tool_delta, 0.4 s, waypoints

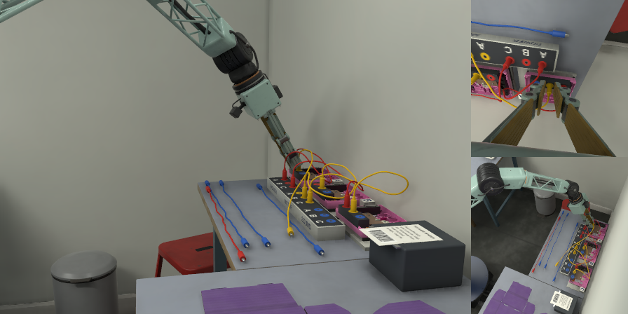R 159 302 1351, 50 86 9, -19 0 98, 21. Base. Camera 385, 0 21 98, 100 0 0

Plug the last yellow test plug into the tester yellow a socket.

R507490430498512496500 B500500500
